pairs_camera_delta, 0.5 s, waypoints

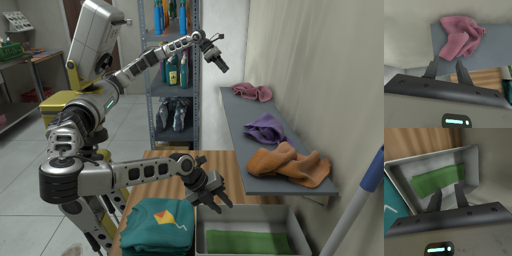R 97 240 783, 62 68 40, 79 -54 -30, 31. L 166 -293 1273, 65 75 12, -33 42 -85, 41. Base. Camera 1559, -1 -89 -45

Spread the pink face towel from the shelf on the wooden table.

R: position x=-55 y=-61 z=+19 rotation rx=+19.0 ry=-15.2 rz=+5.5 grip=+9 | L: position x=+23 y=+6 z=+18 rotation rx=-0.7 ry=+11.3 rz=+4.0 | base forward=+0 left=+0 turn_left=+0.0
